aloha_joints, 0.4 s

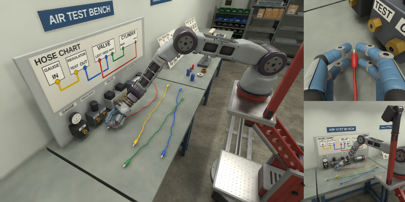R joints -25 73 75 -68 -34 129, 862 460 878, 34 73 -59, 90 -43 -1, 7, tips 18 -12 147, 18 11 147, -18 15 147, -18 -16 147. Torso joints 555. Camera 334 947 1556, 37 -71 -60, -88 -47 0
[-0.439, 1.268, 1.312, -1.193, -0.591, 2.247, 0.06, 0.018, -0.012, 0.147, 0.018, 0.011, 0.147, -0.018, 0.015, 0.147, -0.018, -0.016, 0.147, 0.555]

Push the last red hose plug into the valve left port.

[-0.439, 1.270, 1.311, -1.191, -0.591, 2.247, 0.00, 0.018, -0.004, 0.147, 0.018, 0.005, 0.147, -0.018, 0.015, 0.147, -0.018, -0.016, 0.147, 0.555]
